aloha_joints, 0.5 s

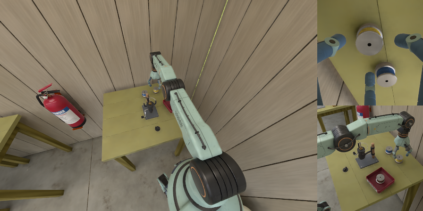R joints 16 73 16 2 84 -138, 671 -199 83, 0 0 -100, -52 85 0, 78, tips 0 -47 147, 41 24 147, -41 24 146. Torso joints 280. Base. Camera 37 170 704, 53 -33 -78, -53 -85 0
[0.283, 1.267, 0.284, 0.036, 1.464, -2.405, 0.55, 0.000, -0.047, 0.147, 0.041, 0.024, 0.147, -0.041, 0.024, 0.146, 0.280, 0.000, 0.000, 0.000]

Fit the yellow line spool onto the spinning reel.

[0.282, 1.275, 0.278, 0.037, 1.459, -2.404, 0.46, 0.000, -0.038, 0.147, 0.033, 0.019, 0.147, -0.034, 0.019, 0.146, 0.279, 0.000, 0.000, 0.000]
